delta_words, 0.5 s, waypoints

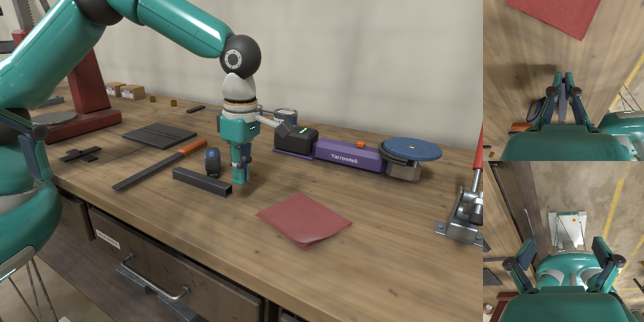R -234 141 216, 0 100 0, -56 0 -83, 96. L -3 288 531, -1 100 0, -56 0 -83, 5. Camera 346, 0 43 90, 100 1 0

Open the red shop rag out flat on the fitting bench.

R right 0 L left 11 down 28 away 5 tipaway 0 open 2
